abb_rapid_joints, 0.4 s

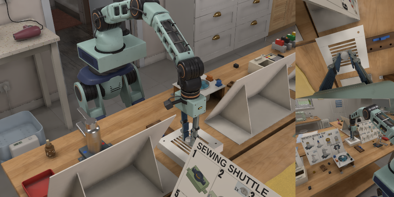R joints 2 62 -13 51 13 68 76, 694 -79 86, 0 1 -100, -100 -2 0, 31. Torso joints 418. Base. Camera 1465 -778 921, -70 48 -54, 59 81 -5
MoveAbsJ [1.5,62.5,-12.8,51.3,12.6,67.5,76.5], vmax, fine, tool0;
g_MoveTo 30.7;
Set_torso [417.8];
Set_base [0.0,0.0,0.0];

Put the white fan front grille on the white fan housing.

MoveAbsJ [1.8,57.3,-13.5,44.7,11.8,79.2,77.4], vmax, fine, tool0;
g_MoveTo 0.0;
Set_base [-0.1,0.0,0.0];
